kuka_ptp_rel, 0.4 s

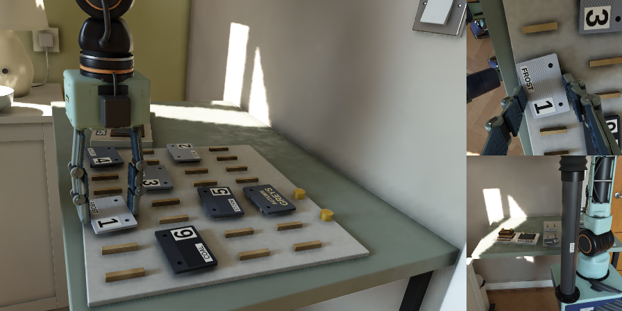R joints -22 0 -41 137 1 43 -109, 312 -96 37, 0 0 -100, 100 -1 0, 55. Torso joints 262. Base. Camera 195 -588 319, 50 78 -37, 86 -50 11

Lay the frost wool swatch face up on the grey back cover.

PTP_REL {A1 -0.72, A2 -3.43, A3 1.24, A4 -1.57, A5 -3.05, A6 4.23, A7 4.13}
GRIP(49.1)
